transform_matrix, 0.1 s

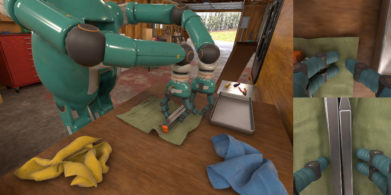R 474 4 822, -1 0 -100, -100 5 1, 40, tips 0 -29 146, 12 28 147, -12 28 146. L 542 101 821, 1 0 -100, 100 0 1, 8, tips 0 13 145, 12 -12 147, -12 -12 146. Base. Camera 655 -511 1138, -47 78 -41, 85 53 3
right matrix: -0.054 -0.999 -0.010 0.474 -0.999 0.054 -0.001 0.004 0.001 0.009 -1.000 0.822; gripper: 0.040; thumb: 0.000 -0.029 0.146; index: 0.012 0.028 0.147; middle: -0.012 0.028 0.146
left matrix: -0.002 1.000 0.009 0.542 1.000 0.002 -0.003 0.101 -0.003 0.009 -1.000 0.821; gripper: 0.008; thumb: 0.000 0.013 0.145; index: 0.012 -0.012 0.147; middle: -0.012 -0.012 0.146
base: 0.000 0.000 0.000

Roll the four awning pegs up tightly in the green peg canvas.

right matrix: -0.054 -0.998 -0.009 0.475 -0.999 0.054 -0.001 0.004 0.001 0.009 -1.000 0.822; gripper: 0.030; thumb: 0.000 -0.024 0.146; index: 0.012 0.023 0.147; middle: -0.012 0.023 0.146
left matrix: -0.002 1.000 0.009 0.543 1.000 0.002 -0.003 0.101 -0.003 0.009 -1.000 0.820; thumb: 0.000 0.014 0.145; index: 0.012 -0.012 0.146
